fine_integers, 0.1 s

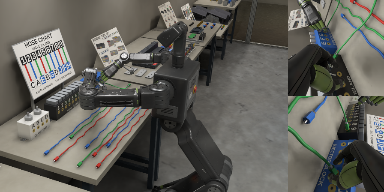R 616 -336 898, 63 2 -78, 1 100 4, 12, tips 15 27 124, 15 65 125, 7 44 67, -10 41 60, -22 40 54. L 565 -35 950, 50 0 -86, 0 100 0, 14, tips 15 -26 124, 15 -67 125, 7 -44 74, -10 -40 66, -21 -39 59. Base. Camera -368 1544 1804, 31 -85 -43, -93 -36 5
61562,-33606,89831,341,24645,429,1225,1468,2725,12398,1536,6505,12516,658,4395,6737,-1029,4125,5958,-2196,4027,5427,56458,-3476,94958,-37,26144,6,1432,1510,-2621,12392,1545,-6720,12529,656,-4387,7418,-993,-4029,6620,-2116,-3949,5936,0,0,0

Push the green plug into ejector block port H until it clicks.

59857,-33709,89501,110,25444,403,1172,1479,2798,12401,1514,6524,12512,658,4495,7137,-1031,4072,6236,-2196,4027,5727,56499,-3484,94937,-40,26145,11,1397,1521,-2605,12393,1527,-6655,12527,650,-4345,7350,-1000,-4021,6642,-2085,-3951,5952,-24,0,-1
